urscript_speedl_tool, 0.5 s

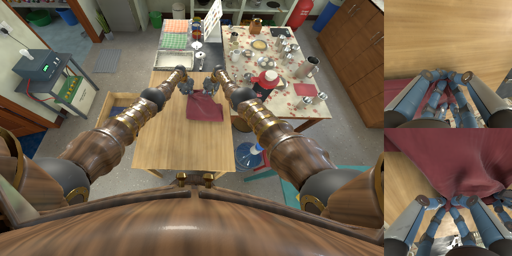R 131 935 798, -16 96 24, -66 -29 69, 20, tips 0 -21 179, 22 1 180, 0 19 179, -22 0 179. L -27 935 796, 18 96 23, -69 -5 72, 10, tips 0 12 180, 15 0 180, -1 -17 181, -15 -1 181. Base. Camera 1076, 0 90 43, 100 0 0

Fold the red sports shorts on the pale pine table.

speedl(in_tool([0.000, 0.000, 0.000, 0.00, 0.00, 0.00]), a=5) # right
rq_move(255) # right
set_thumb([0.000, 0.015, 0.002]) # right
set_index([-0.014, 0.001, 0.001]) # right
set_middle([0.000, -0.015, 0.001]) # right
set_ring([0.014, 0.000, 0.000]) # right
speedl(in_tool([0.000, 0.000, 0.000, 0.00, 0.00, 0.00]), a=5) # left
rq_move(255) # left
set_thumb([0.000, 0.005, -0.001]) # left
set_index([-0.014, 0.001, 0.003]) # left
set_middle([0.002, -0.006, -0.001]) # left
set_ring([-0.005, 0.001, -0.001]) # left
set_base([0.000, 0.000, 0.000])
